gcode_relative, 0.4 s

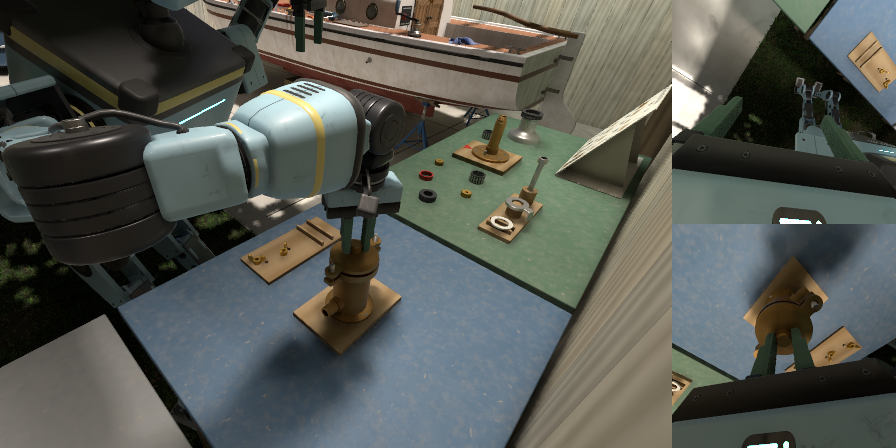R 519 -123 161, 0 1 -100, -86 -51 -1, 22. L 254 350 367, 0 0 -100, 0 -100 0, 110. Base. Camera 604 -567 536, -21 77 -60, 95 30 5

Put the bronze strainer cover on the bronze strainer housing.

T1 G91 G1 X0.7 Y0.1 Z-4.3 A0.0 B0.0 C0.0 S0.5
